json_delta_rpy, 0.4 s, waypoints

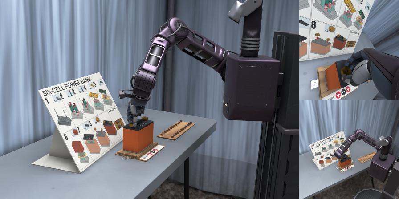R 458 43 123, 0 0 -100, 33 -95 0, 18, tips 12 24 104, 20 56 105, 5 54 105, -9 36 47, -18 35 43. Base. Camera 356 1251 505, 4 -97 -23, -100 -4 3

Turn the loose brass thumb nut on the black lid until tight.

{"arm": {"position": {"x": 0.1, "y": -2.0, "z": 0.0}, "rotation": {"roll": -0.4, "pitch": 0.3, "yaw": 5.6}, "grip": 0.32, "thumb": {"thumb_x": -0.2, "thumb_y": -3.7, "thumb_z": 0.1}, "index": {"index_x": 0.1, "index_y": 3.3, "index_z": -0.1}, "middle": {"middle_x": 0.0, "middle_y": 3.4, "middle_z": -0.1}, "ring": {"ring_x": 0.5, "ring_y": -1.5, "ring_z": 1.3}, "little": {"little_x": 0.0, "little_y": -1.0, "little_z": 0.0}}, "base": {"forward": 0.0, "left": 0.3, "turn_left": 0.0}}
